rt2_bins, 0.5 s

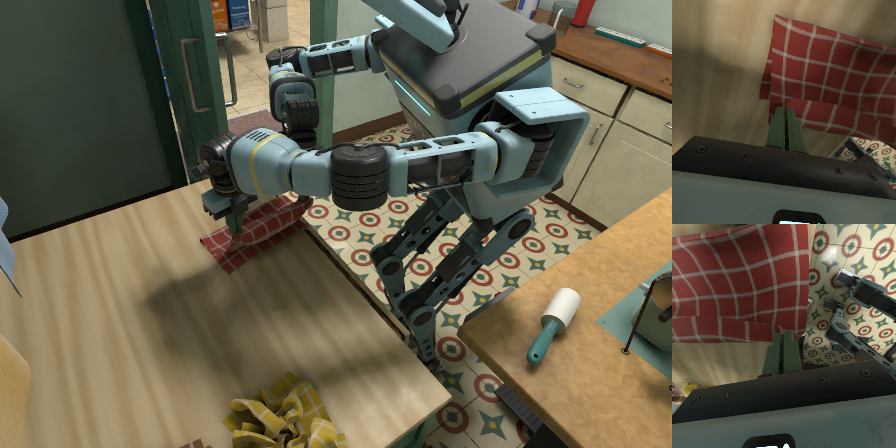R 407 -52 262, 4 19 -98, -83 -53 -14, 2. L 599 32 265, 0 1 -100, -91 -42 0, 2. Base. Camera 660 801 974, -28 -68 -68, -94 34 4

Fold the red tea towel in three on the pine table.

0 121 144 122 124 127 130 255 121 144 122 132 128 128 255 128 128 128
